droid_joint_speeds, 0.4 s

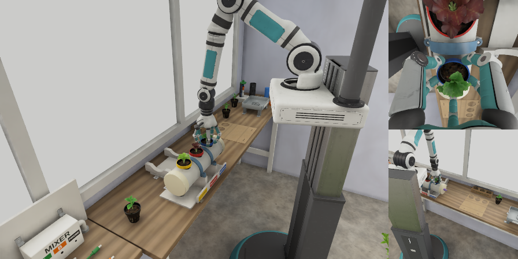R joints 11 48 122 1 10 60, 452 -75 169, 0 0 -100, 31 -95 0, 64, tips 0 -40 146, 38 -12 146, 24 32 146, -23 32 146, -38 -12 146. Torso joints 986. Base. Camera 252 1023 785, 21 -87 -44, -97 -22 -3

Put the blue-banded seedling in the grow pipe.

[0.00, 0.00, 0.00, 0.00, 0.00, 0.00, 0.57, 0.000, -0.015, 0.003, 0.022, -0.007, 0.006, 0.017, 0.022, 0.007, -0.014, 0.020, 0.006, -0.022, -0.007, 0.006, 0.000, 0.000, 0.000, 0.000]
